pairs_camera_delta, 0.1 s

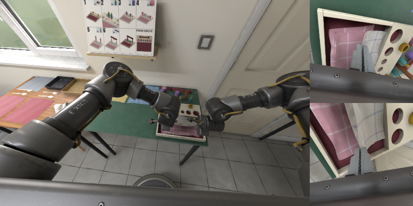R 273 152 666, 6 28 96, 14 -95 27, 2. L 72 130 685, 6 28 96, 14 -95 27, 2. Base. Head 3 49. Camera 1448, 0 -66 -75

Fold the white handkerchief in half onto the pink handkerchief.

R: position x=-2 y=+15 z=-1 rotation rx=+1.0 ry=+0.0 rz=+0.0 grip=-2 | L: position x=-2 y=+15 z=-1 rotation rx=+0.5 ry=+0.0 rz=+0.0 grip=-2 | base forward=+0 left=+0 turn_left=+0.0
